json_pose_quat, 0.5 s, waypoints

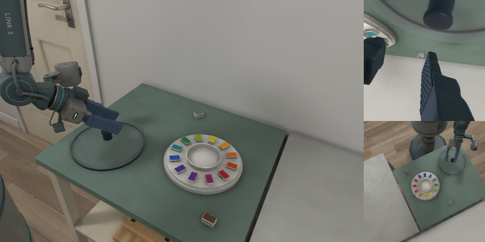R 434 -212 876, 47 -66 -59, 82 57 1, 47. Base. Camera -150 -476 1336, 79 9 -60, 14 -99 4
{"arm": {"position": [0.434, -0.212, 0.876], "rotation": [0.403, 0.414, 0.790, -0.206], "gripper": 0.047}, "base": [0.000, 0.000, 0.000]}

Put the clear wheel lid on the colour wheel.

{"arm": {"position": [0.433, -0.167, 0.853], "rotation": [0.396, 0.427, 0.784, -0.212]}}
